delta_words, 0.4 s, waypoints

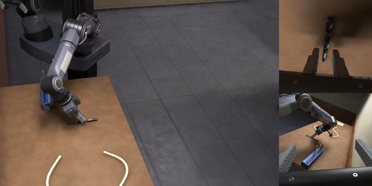R -554 848 1798, 58 7 -81, -73 -40 -56, 110. L -178 1128 1338, 50 85 15, -30 1 96, 24. Camera 1158, 4 59 81, 100 -7 0

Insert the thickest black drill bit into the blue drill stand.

R right 0 tipaway 0 L left 3 down 16 near 1 cw 1
